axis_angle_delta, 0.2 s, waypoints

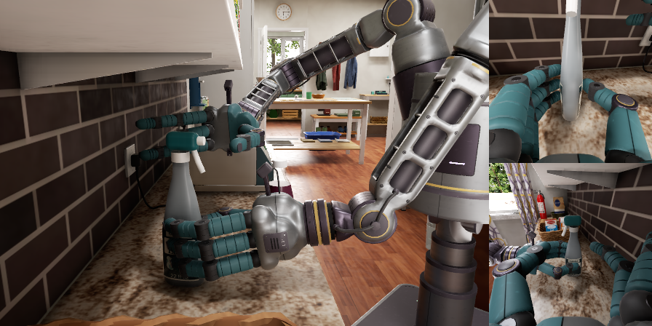R 777 -294 255, 85 53 -7, 53 -85 -1, 95, tips 0 -63 232, 37 164 207, 0 60 235, -37 164 206. L 897 -227 96, 59 -79 -17, -80 -60 1, 45, tips 0 40 232, 37 -29 234, 0 -33 234, -37 -34 234. Camera 1314 350 398, -69 -69 -22, -71 71 0

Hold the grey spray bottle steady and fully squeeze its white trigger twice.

right position: 0.0 0.0 0.0; gripper: 9.5; thumb: 0.0 0.0 0.0; index: 0.0 0.0 0.0; middle: 0.0 0.0 0.0; ring: 0.0 -0.1 0.0
left position: 0.0 0.0 0.0; gripper: 3.0; thumb: 0.0 -1.3 -0.4; index: 0.0 0.7 -0.2; middle: 0.0 0.6 -0.1; ring: 0.0 0.7 -0.2
